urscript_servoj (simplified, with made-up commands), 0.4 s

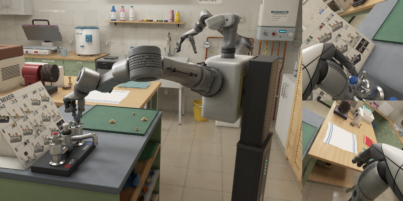R joints 27 98 15 111 -84 93 -150, 445 -401 1237, 0 0 -100, 100 0 0, 104, tips 9 -10 133, 25 112 135, 7 113 135, -11 113 131. L joints 101 107 -117 123 70 -32 38, 560 483 1017, 5 0 -100, -98 17 -5, 6, tips 16 -34 133, 22 -64 134, 7 -48 68, -11 -47 60. Torso joints 697. Base. Camera -351 1360 1464, 49 -82 -28, -86 -52 2
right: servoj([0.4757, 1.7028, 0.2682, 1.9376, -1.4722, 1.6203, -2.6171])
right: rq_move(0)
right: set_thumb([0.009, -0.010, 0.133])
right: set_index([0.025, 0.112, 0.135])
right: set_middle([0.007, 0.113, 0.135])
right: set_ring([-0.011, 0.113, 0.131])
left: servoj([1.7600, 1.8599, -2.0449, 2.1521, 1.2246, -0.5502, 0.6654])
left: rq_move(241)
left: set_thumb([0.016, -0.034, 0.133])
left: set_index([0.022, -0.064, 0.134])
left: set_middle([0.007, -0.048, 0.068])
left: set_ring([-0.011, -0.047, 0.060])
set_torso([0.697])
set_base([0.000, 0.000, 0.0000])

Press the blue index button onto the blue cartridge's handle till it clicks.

right: servoj([0.4709, 1.6996, 0.2797, 1.9386, -1.4730, 1.6265, -2.6168])
left: servoj([1.7659, 1.8658, -2.0358, 2.1592, 1.2402, -0.5652, 0.6559])
left: rq_move(255)
left: set_thumb([0.019, -0.047, 0.131])
left: set_index([0.022, -0.051, 0.131])
left: set_ring([-0.011, -0.046, 0.061])
set_base([0.000, 0.000, 0.0003])
